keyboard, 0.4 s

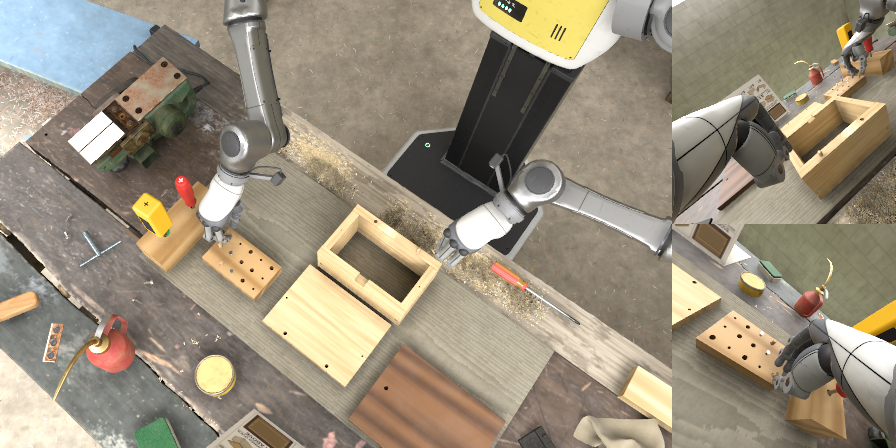R -210 1180 498, 0 100 0, -61 0 -79, 14, tips 16 36 134, 26 66 135, 7 66 135, -11 44 71. L 228 1084 414, -32 94 -12, 75 33 57, 0, tips 22 -48 87, 19 -52 135, 6 -47 81, -11 -43 72. Base. Camera 2055, 2 92 40, 100 -2 0

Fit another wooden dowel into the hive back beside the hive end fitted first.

R> f14
